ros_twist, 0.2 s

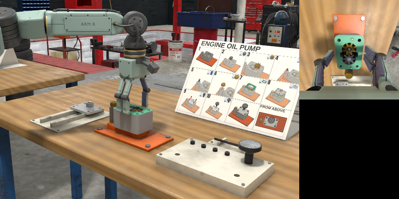R 724 243 102, 0 0 -100, -91 -42 0, 84. Base. Camera 334 -716 420, 40 87 -28, 91 -41 1

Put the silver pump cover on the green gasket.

twist: {linear: {x: 0.000, y: 0.000, z: 0.000}, angular: {x: 0.00, y: 0.00, z: 0.00}}
gripper: {position: 0.090}
cmd_vel: {linear: {x: 0.000, y: 0.000}, angular: {z: 0.00}}
